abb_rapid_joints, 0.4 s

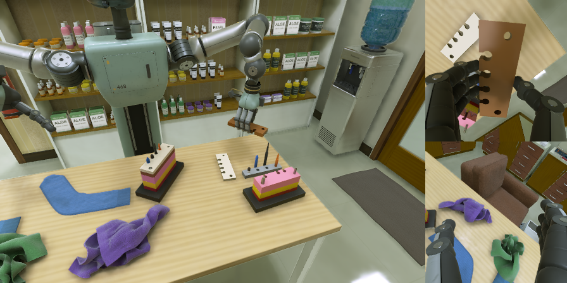R joints 54 117 -30 141 -36 5 -172, 478 -337 1163, 82 29 -50, 50 -79 36, 126, tips 0 -75 145, 23 74 147, 0 74 147, -23 74 147. L joints 142 65 -134 118 -84 20 77, 433 376 973, 0 -3 -100, -51 86 -2, 47, tips 0 33 144, 23 -31 146, 0 -31 146, -23 -31 146. Torso joints 660. Base. Camera 1118 -110 1481, -73 35 -58, 43 90 1
T_ROB_R: MoveAbsJ [53.6,116.9,-29.9,141.2,-35.9,5.2,-172.3], vmax, fine, tool0;
T_ROB_R: g_MoveTo 126.1;
T_ROB_R: Set_thumb [0.0,-75.3,145.1];
T_ROB_R: Set_index [23.0,73.6,146.7];
T_ROB_R: Set_middle [0.0,73.6,146.7];
T_ROB_R: Set_ring [-23.0,73.6,146.7];
T_ROB_L: MoveAbsJ [142.1,64.9,-134.1,118.4,-83.6,20.5,77.4], vmax, fine, tool0;
T_ROB_L: g_MoveTo 46.7;
T_ROB_L: Set_thumb [0.0,33.2,144.4];
T_ROB_L: Set_index [23.0,-31.0,146.3];
T_ROB_L: Set_middle [0.0,-31.2,146.3];
T_ROB_L: Set_ring [-23.0,-31.3,146.4];
Set_torso [659.5];
Set_base [0.0,0.0,0.0];

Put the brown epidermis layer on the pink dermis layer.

T_ROB_R: MoveAbsJ [53.8,117.0,-30.0,141.3,-35.8,5.3,-172.4], vmax, fine, tool0;
T_ROB_L: MoveAbsJ [139.8,54.6,-134.5,104.9,-81.8,25.6,54.2], vmax, fine, tool0;
T_ROB_L: g_MoveTo 31.7;
T_ROB_L: Set_thumb [0.0,17.1,140.6];
T_ROB_L: Set_index [23.0,-20.6,144.3];
T_ROB_L: Set_middle [0.0,-21.3,144.3];
T_ROB_L: Set_ring [-23.0,-21.4,144.4];
